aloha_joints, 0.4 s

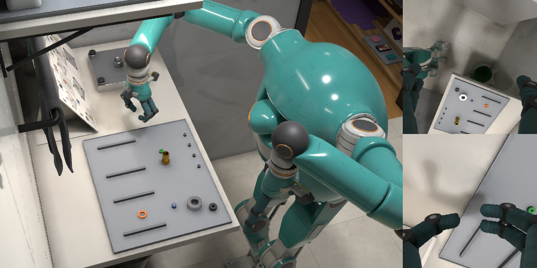R joints 66 76 -49 113 -92 93 116, 426 -297 71, 0 -1 -100, -43 90 -1, 24, tips 0 -21 129, 12 21 130, -12 20 131. L joints 112 96 -64 115 -58 109 66, 339 320 319, -1 0 -100, 96 26 -1, 126, tips 0 75 145, 12 -74 147, -12 -74 147. Torso joints 468. Base. Camera 849 885 1350, -33 -59 -74, -90 42 6
[1.959, 1.669, -1.121, 2.000, -1.014, 1.911, 1.158, 1.00, 0.000, 0.075, 0.145, 0.012, -0.074, 0.147, -0.012, -0.074, 0.147, 1.147, 1.323, -0.855, 1.973, -1.614, 1.617, 2.019, 0.19, 0.000, -0.021, 0.129, 0.012, 0.021, 0.130, -0.012, 0.020, 0.131, 0.468, 0.000, 0.000, 0.000]

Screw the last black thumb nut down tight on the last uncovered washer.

[1.957, 1.669, -1.122, 2.000, -1.015, 1.909, 1.157, 1.00, 0.000, 0.075, 0.145, 0.012, -0.074, 0.147, -0.012, -0.074, 0.147, 1.275, 1.088, -0.951, 2.074, -1.658, 1.678, 1.592, 0.19, 0.000, -0.021, 0.129, 0.012, 0.020, 0.130, -0.012, 0.020, 0.131, 0.468, 0.000, 0.000, 0.000]
